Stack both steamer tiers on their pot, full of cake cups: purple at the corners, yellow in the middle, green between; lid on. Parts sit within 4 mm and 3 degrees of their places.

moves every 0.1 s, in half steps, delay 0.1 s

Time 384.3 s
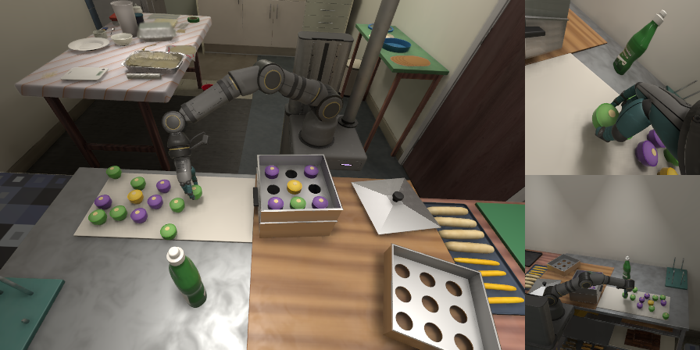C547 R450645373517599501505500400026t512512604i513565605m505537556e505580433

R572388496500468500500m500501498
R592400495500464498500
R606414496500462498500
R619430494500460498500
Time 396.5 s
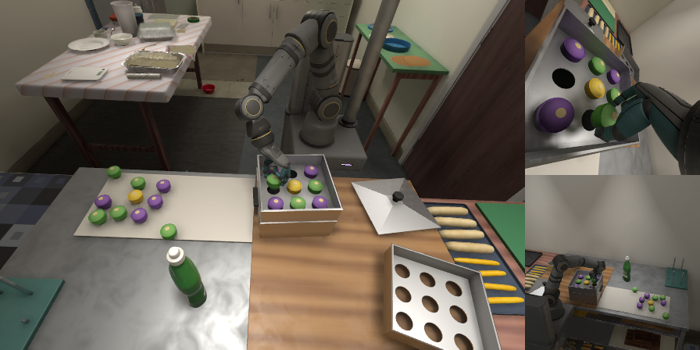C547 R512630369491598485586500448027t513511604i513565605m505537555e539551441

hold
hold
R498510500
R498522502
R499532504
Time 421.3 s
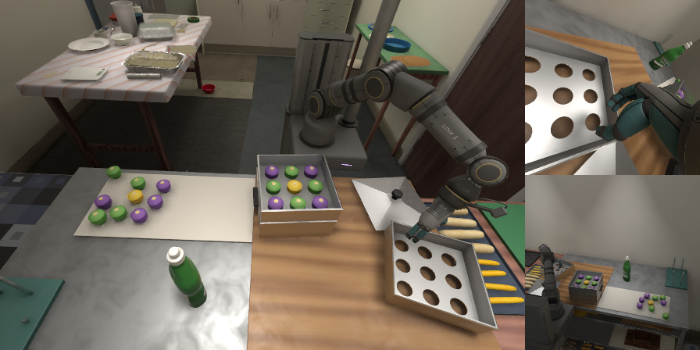C547 R609640332516599506408517464038t513514604i520565605m505564605e582570405

R463496481504546490500
R462498483502546490500
R462496483502546490500
R460498483502548490500
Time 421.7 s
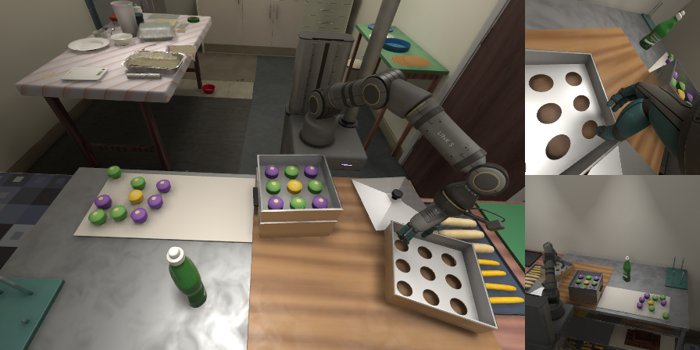C547 R604639329522597502403523489038t513514604i520565605m505564605e581573401

R459498481500548490500
R457500480500548490500
R457500480499546492500
R457504480499542492500
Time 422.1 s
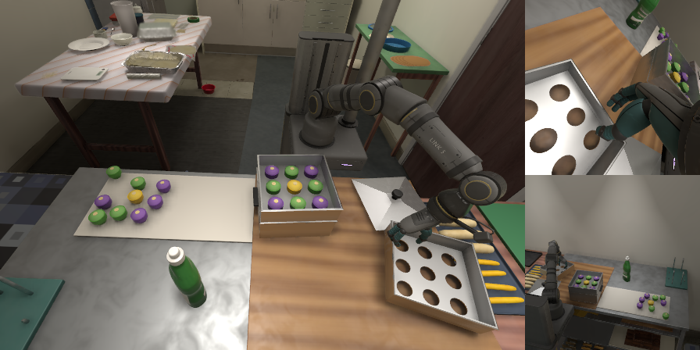C547 R597639326528596495405528516038t513514604i520565605m505564605e578577398

R462508483497534493500
R472514487499526496500
R483516493499516496500
R490512496
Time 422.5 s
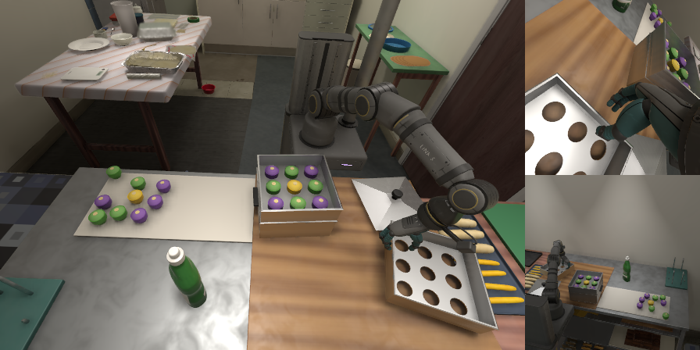C547 R592641323529595490410531531038t513514604i520565605m505564605e576579396

hold
R498502500500502500500
hold
hold
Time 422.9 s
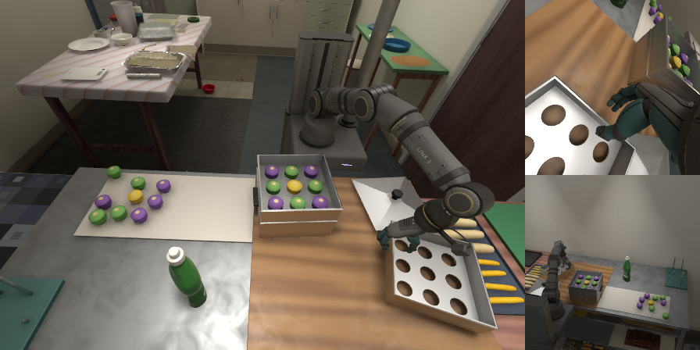C547 R592642323530595489411532533038t513514604i520565605m505564605e576580395

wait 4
R496498501
hold
hold
R498500502
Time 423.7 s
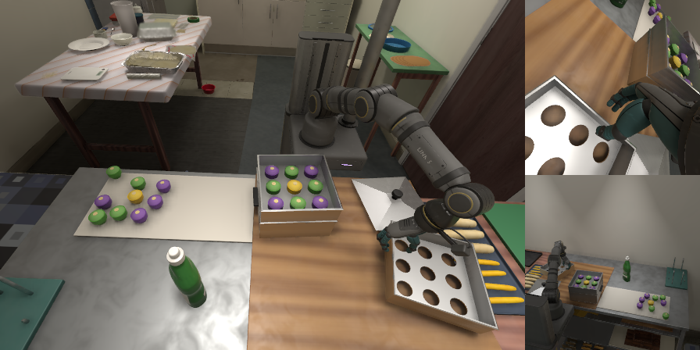C547 R592642323530595489411531533038t513514604i520565605m505564605e576580395

hold
hold
R500510500500498500500t500501500i500499500
R502520500500496500500t500505500i500495500m500496500
R502538500500494500500
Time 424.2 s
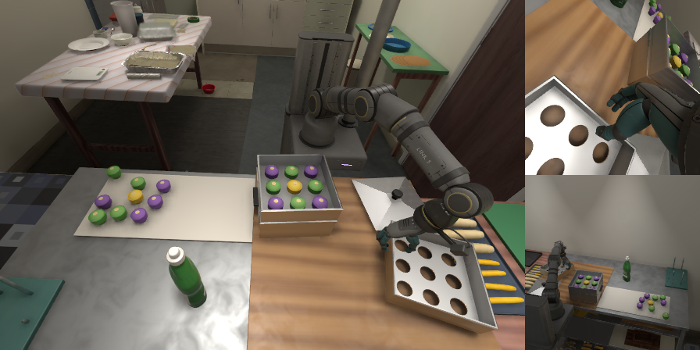C547 R592644323530595489411531532036t513515604i520563605m505563605e576580395

R502550502t500505500i500496500m500496500
R500558502t500504500i500496500m500496500
R498558502t500504500i500496500m500496500
R498550500t500504500i500496500m500496500
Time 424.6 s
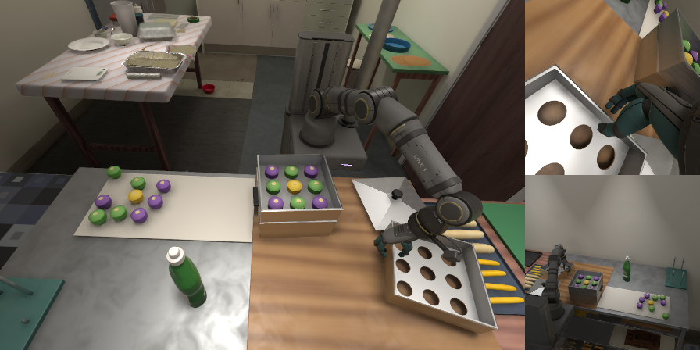C547 R592652324530595490410531531025t513520605i520557605m505558605e576582394

R498540500t500504500i500496500m500496500
R498526500t500504500i500496500m500496500
R498516500t500504500i500495500m500496500
Rt500505500i500495500m500496500
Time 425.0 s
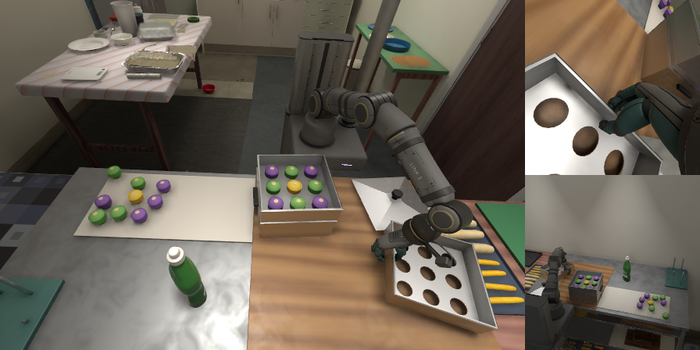C547 R592658324530595490410531531015t513525605i520552605m505553605e577584394

Rt500505500i500495500m500496500
Rt500505500i500495500m500496500
Rt500505500i500495500m500496500
Rt500505500i500495500m500496500
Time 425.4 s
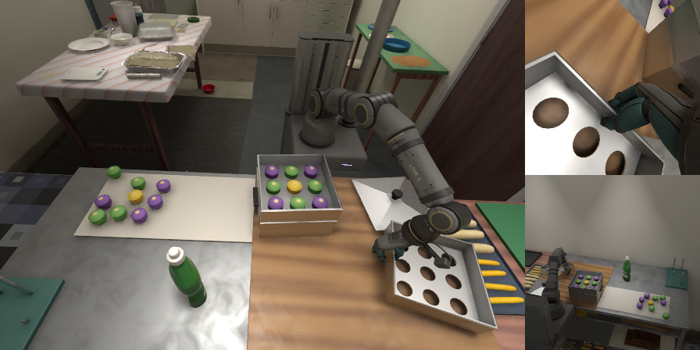C547 R592658323530595490410531531004t513530605i520546605m505548605e577584393

Rt500500499i500495500m500495500
Rt500500499i500499499m500495500
Rt500509497i498495498m500498499
R500498500498500498500t502525490i496489494m499493495
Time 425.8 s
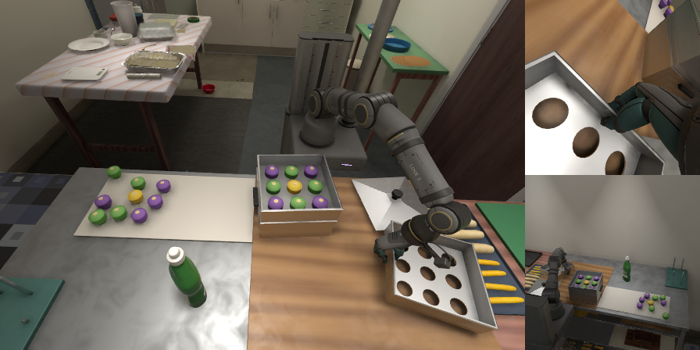C547 R592658324530595490410531531001t513530604i520543606m506544605e577584393

R500496500499500496500t505536480i495484491m498487491e488494500
R498490502497500493500t506538477i495481489m498485490
R496482501497500493500t506536478i495480489
R496470499497500493500m498483489
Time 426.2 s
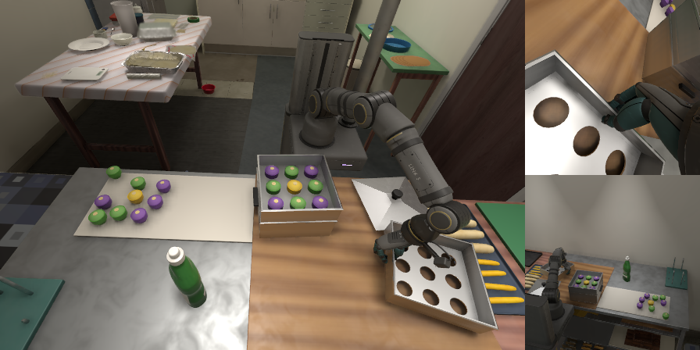C547 R592658324531594489411533530000t513533604i521544606m506545605e575582394

R498460500
R498446502499498496500m498483489
R495430503499496494500
R489414504499494494500
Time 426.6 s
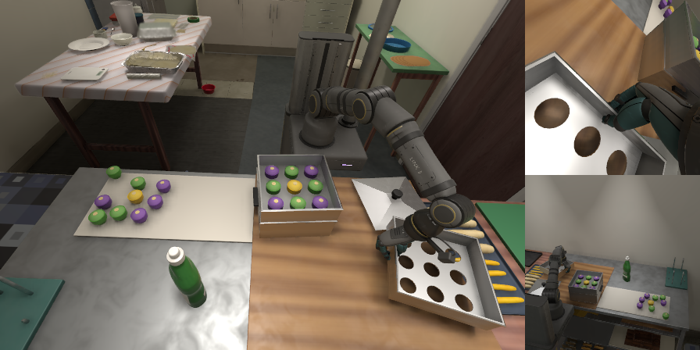C547 R592650324532594489411534530000t513534604i520544606m505545605e574579395

R483402507499494494500
R469396513499492496500
R458396519499492496500
R443402527499492496500
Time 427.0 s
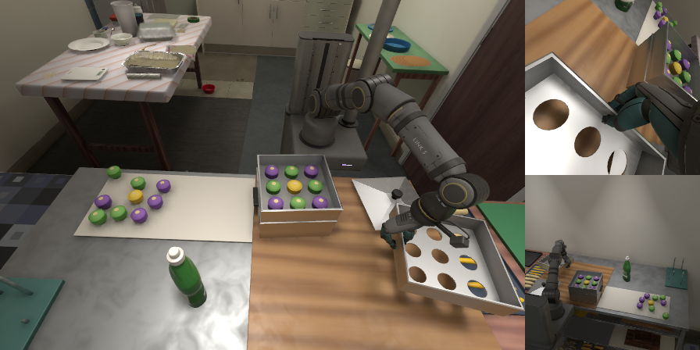C547 R588634325534594490410535526000t513534604i520544606m505545605e572572400

R431412535499490496500
R418426541499490496500
R409442545499490496500
R403456546499490496500
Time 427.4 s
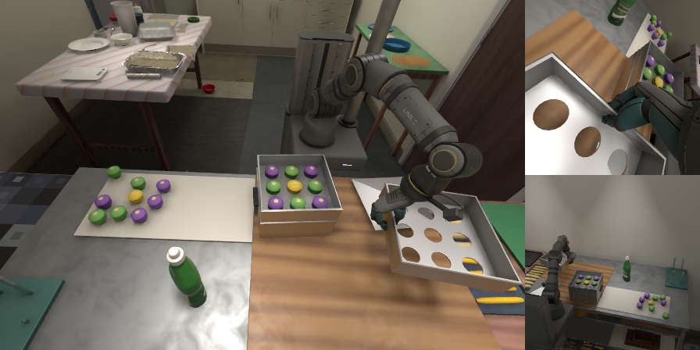C547 R576622331535593492409536521000t513534604i520544606m505545605e566562409

R400466550501488496500
R398472550501488496500
R398476552501488496500
R396476551499488496500
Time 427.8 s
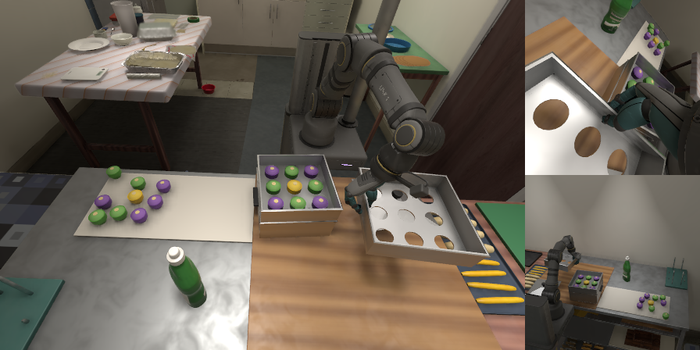C547 R560617339536593494408536515000t513534604i520544606m505545605e560554419

R396476551499488496500
R396476551499488496500
R396478551501490496500
R396478551501490496500
